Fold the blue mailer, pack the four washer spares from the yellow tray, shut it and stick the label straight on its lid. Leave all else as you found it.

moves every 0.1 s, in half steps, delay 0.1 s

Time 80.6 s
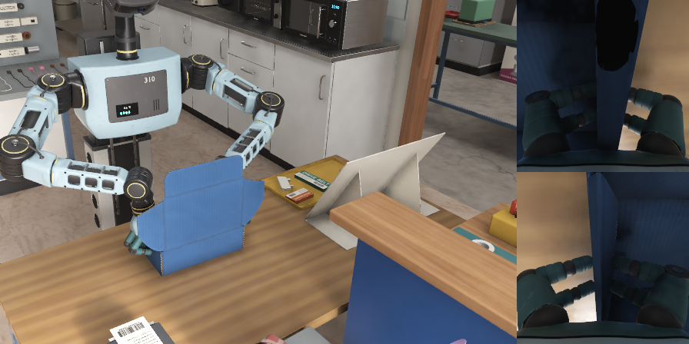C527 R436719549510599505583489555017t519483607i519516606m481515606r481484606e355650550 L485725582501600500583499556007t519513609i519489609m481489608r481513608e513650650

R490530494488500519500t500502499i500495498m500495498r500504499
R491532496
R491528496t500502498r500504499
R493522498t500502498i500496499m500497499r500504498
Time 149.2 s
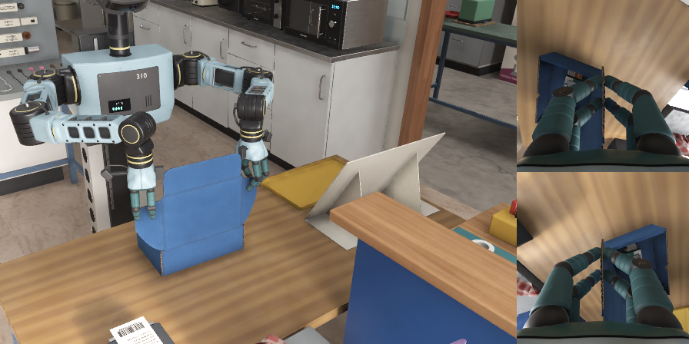C527 R436675530501600498485502599000t519492631i519506631m481507631r481493630e364630559 L501675573502600498585498448000t519507631i519494631m481493631r481507630e503629650

R498502544496590493500 L461504518490412500500
R501504545495590489500 L459506516488412501500
R505506546495590487500 L456506515485412499500
R507508546492588483500 L454508513482412500500
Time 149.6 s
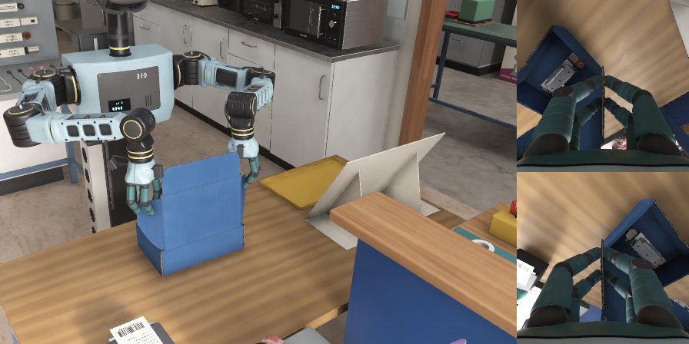C527 R436676536503600495532504595000t519492631i519506631m481507631r481493630e361631558 L495676575504600495600496493000t519507631i519494631m481493631r481507630e505630653

R507510546491586480500e477506497 L454512513477414499500
R503516549485582473500 L452518516468420497500
R500522551479574466500 L454524521459426493500
R490534554468556460500 L454536532449444485500
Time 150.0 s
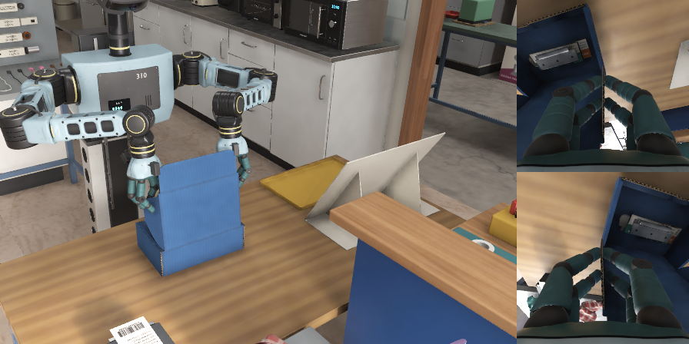C527 R437677543509599486571503570000t519492631i519506631m481507631r481493630e357632558 L489677577509599487592497538000t519507631i519494631m481494631r481507630e507632656

R481546556457536457500 L456548541443464477500
R473558558449516457500e430566509 L460560547439486469500e522570567
R471560552447504459500e433610520 L464562548441498467500r500484492e507610570
R476544539460498469500i500482490m500482490r500515492e450604522 L475546535455502476500e497606558
